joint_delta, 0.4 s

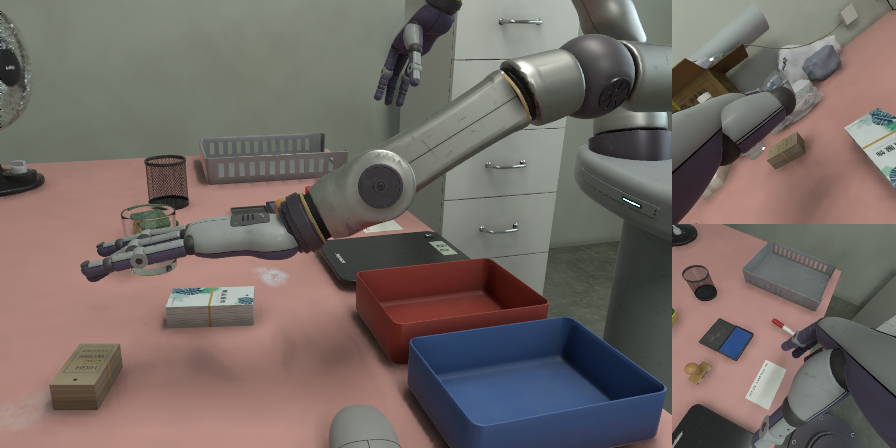R joints -25 34 89 133 -60 -50, 530 -48 256, 25 40 -88, 27 -91 -33, 106, tips 16 -12 136, 28 115 137, 5 116 138, -18 116 134. L joints 17 74 44 -39 -5 16, 834 433 66, 45 3 -89, -89 -7 -45, 42, tips 60 -100 74, 33 -159 105, 5 -158 123, -22 -162 105. Camera 714 1030 373, -7 -94 -33, -100 7 1

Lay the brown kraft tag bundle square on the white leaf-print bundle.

R500500499500500500500 L505524477474485542501t500500500i500501500r500500500
